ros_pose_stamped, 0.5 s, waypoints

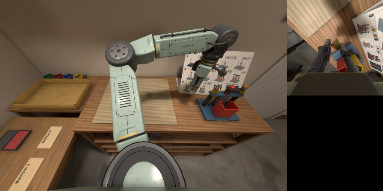R 617 -275 970, 0 1 -100, 80 -60 -1, 26. Base. Head 0 49. Camera 234 0 1335, 66 0 -75, 0 -100 0
pose: {position: {x: 0.6173, y: -0.2753, z: 0.9705}, orientation: {x: -0.896, y: -0.445, z: -0.001, w: 0.004}}
gripper: {position: 0.0261}
base: {forward: 0.0000, left: 0.0000, turn_left: 0.000}
head: {pan: 0.002, tilt: 0.848}

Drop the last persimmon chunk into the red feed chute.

pose: {position: {x: 0.5478, y: -0.4546, z: 0.9828}, orientation: {x: -0.970, y: -0.242, z: 0.001, w: -0.002}}
gripper: {position: 0.0241}
base: {forward: -0.0001, left: 0.0000, turn_left: 0.000}
